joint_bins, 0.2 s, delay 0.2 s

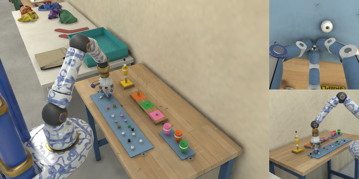R joints -13 39 14 101 -13 41 -19, 498 193 23, 0 1 -100, 60 80 1, 9, tips 0 -13 147, 11 6 147, -10 6 147. Torso joints 514. Base. Camera -287 -910 979, 56 60 -57, 71 -71 -5

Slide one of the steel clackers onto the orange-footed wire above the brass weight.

131 118 130 125 132 141 126 0 128 128 128 129 128 129 128 128 128 128 128 128 128
